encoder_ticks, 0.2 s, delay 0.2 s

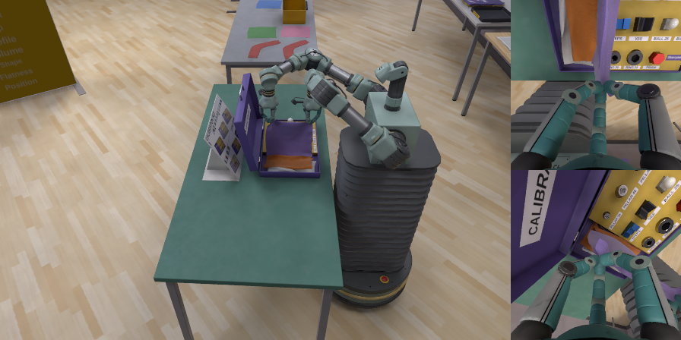R joints 114 28 -108 80 -102 106 15, 563 -175 247, 0 0 -100, -100 1 0, 0, tips 0 -1 146, 12 7 140, -1 8 146. L joints 128 -13 -106 90 -74 82 6, 353 -161 248, 1 0 -100, 50 -87 0, 9, tips 0 21 142, 4 8 146, -5 6 146. Torso joints 332. Base. Camera 477 1470 1354, 8 -75 -66, -100 -7 -4
3349,2364,815,2957,889,3255,2218,0,0,-1,146,12,7,140,-1,8,146,3505,1902,839,3069,1203,2985,2117,9,0,21,142,4,8,146,-5,6,146,332,0,0,2048

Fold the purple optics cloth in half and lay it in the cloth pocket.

3351,2378,808,2960,886,3255,2206,30,0,28,124,-6,-3,129,31,-17,112,3501,1882,840,3044,1204,2990,2112,38,0,5,134,-33,19,112,33,19,111,332,0,0,2048
